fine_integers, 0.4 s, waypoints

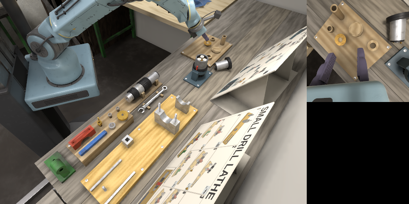R 718 -46 106, 63 -2 -78, -6 -100 -2, 49. Base. Camera 254 -739 636, 17 60 -78, 95 -30 -2
71775,-4618,10606,29592,-1049,10480,4924,0,0,0

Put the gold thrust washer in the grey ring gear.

74999,-828,6189,29490,233,11250,4924,-10,-4,0
